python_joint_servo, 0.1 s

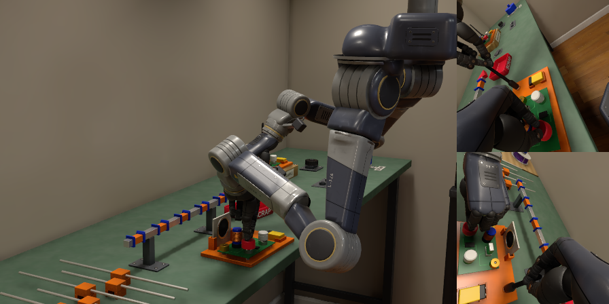R joints 42 55 -84 111 48 -71 15, 432 -39 137, 0 0 -100, 69 72 -1, 0, tips 10 41 123, 20 43 122, 7 45 63, -10 43 56, -22 42 51. L joints 68 22 -77 109 55 -92 -55, 367 114 67, 1 -1 -100, -19 98 -1, 0, tips 15 -37 124, 16 -54 126, 7 -44 74, -10 -41 66, -22 -39 60. Torso joints 623. Base. Camera -263 1385 533, 47 -86 -19, -88 -48 1
right.servo_j([0.736, 0.953, -1.461, 1.934, 0.843, -1.246, 0.270])
right.gripper.move(0.000)
right.move_thumb(0.010, 0.041, 0.123)
right.move_index(0.020, 0.043, 0.122)
right.move_middle(0.007, 0.045, 0.063)
right.move_ring(-0.010, 0.043, 0.056)
right.move_little(-0.022, 0.042, 0.051)
left.servo_j([1.188, 0.379, -1.339, 1.895, 0.968, -1.602, -0.965])
left.gripper.move(0.000)
left.move_thumb(0.015, -0.037, 0.124)
left.move_index(0.016, -0.054, 0.126)
left.move_middle(0.007, -0.044, 0.074)
left.move_ring(-0.010, -0.041, 0.066)
left.move_little(-0.022, -0.039, 0.060)
torso.move(0.623)
base.move(0.000, 0.000, 0.000)

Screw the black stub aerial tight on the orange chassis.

right.servo_j([0.730, 0.956, -1.456, 1.926, 0.847, -1.244, 0.268])
right.move_thumb(0.015, 0.037, 0.123)
right.move_index(0.019, 0.054, 0.124)
right.move_middle(0.007, 0.044, 0.069)
right.move_ring(-0.010, 0.040, 0.059)
right.move_little(-0.022, 0.041, 0.054)
left.servo_j([1.201, 0.362, -1.358, 1.865, 0.947, -1.587, -0.991])
left.gripper.move(0.008)
left.move_thumb(0.018, -0.033, 0.126)
left.move_index(0.014, -0.068, 0.126)
left.move_middle(0.007, -0.043, 0.074)
torso.move(0.622)
